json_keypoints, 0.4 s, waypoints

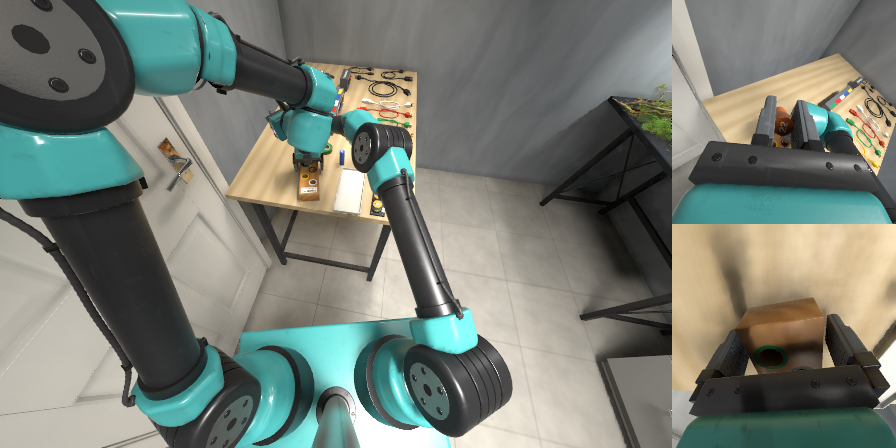R 780 49 809, 10 0 -100, -1 -100 0, 94. L 634 99 1131, 85 44 -29, 50 -85 17, 21. Camera 40 -6 1488, 54 -4 -84, -8 -100 0
{"right": {"points": [768.0, 48.1, 928.4, 780.2, 105.5, 809.3, 779.4, -8.5, 808.8]}, "left": {"points": [531.6, 46.5, 1166.0, 643.8, 81.3, 1134.3, 623.5, 116.3, 1127.3]}}

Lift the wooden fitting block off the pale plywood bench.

{"right": {"points": [767.8, 48.2, 928.2, 780.3, 85.6, 808.9, 779.2, 11.6, 808.6]}, "left": {"points": [531.5, 46.6, 1166.1, 638.5, 90.4, 1132.5, 628.6, 107.4, 1129.1]}}
